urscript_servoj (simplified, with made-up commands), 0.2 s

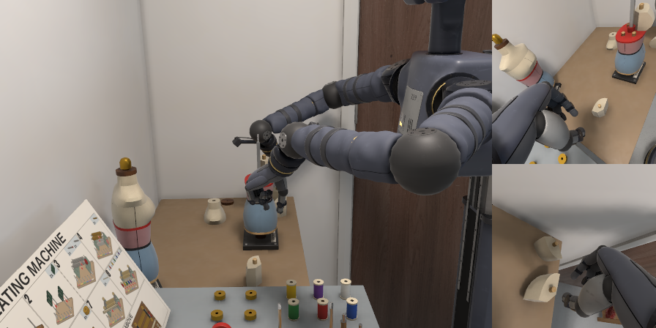R joints 62 62 -81 94 62 -111 140, 422 -448 136, -19 8 -98, -36 -93 0, 14, tips 15 27 124, 15 67 125, 7 43 74, -10 40 66, -22 39 59. L joints 85 59 -94 122 75 -46 37, 460 121 262, -15 -21 -97, -82 57 0, 10, tips 14 -29 124, 15 -66 126, 6 -44 74, -10 -40 66, -21 -39 60. Torso joints 717. Base. Camera 488 1152 680, 3 -96 -29, -100 -2 -3
right: servoj([1.0759, 1.0844, -1.4199, 1.6485, 1.0805, -1.9301, 2.4407])
right: rq_move(218)
right: set_thumb([0.015, 0.027, 0.124])
right: set_index([0.015, 0.067, 0.125])
right: set_middle([0.007, 0.043, 0.074])
right: set_ring([-0.010, 0.040, 0.066])
right: set_little([-0.022, 0.039, 0.059])
left: servoj([1.4818, 1.0376, -1.6346, 2.1308, 1.3162, -0.8016, 0.6398])
left: rq_move(227)
left: set_thumb([0.014, -0.029, 0.124])
left: set_index([0.015, -0.066, 0.126])
left: set_middle([0.006, -0.044, 0.074])
left: set_ring([-0.010, -0.040, 0.066])
left: set_little([-0.021, -0.039, 0.060])
set_torso([0.717])
set_base([0.000, 0.000, 0.0000])

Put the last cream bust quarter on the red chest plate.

right: servoj([1.0531, 1.0670, -1.4122, 1.5979, 1.1018, -1.9255, 2.4816])
right: rq_move(219)
right: set_index([0.015, 0.068, 0.125])
right: set_little([-0.021, 0.039, 0.059])
left: set_index([0.015, -0.065, 0.126])
left: set_little([-0.022, -0.039, 0.059])
set_base([0.000, 0.000, 0.0003])
